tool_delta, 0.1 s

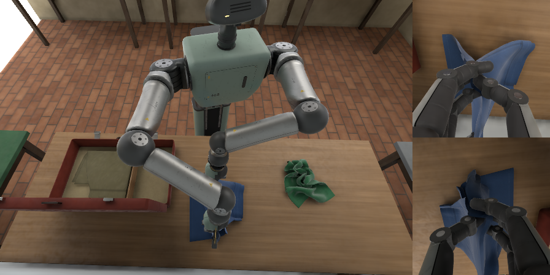R 39 911 131, -3 100 -3, -100 -3 3, 1, tips 0 -4 141, 23 -6 140, 0 15 147, -23 5 145. L 46 909 328, -1 100 0, 100 1 -2, 0, tips 0 -3 139, 23 7 139, 0 -16 148, -23 0 143. Base. Camera 1100, 1 86 51, 100 -1 0

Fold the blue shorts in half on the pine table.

R501510521497500500499t500521486i500499499m500476490r500487493 L500489523502500500500t500483488i500500500m500526489r500510495 B500500500
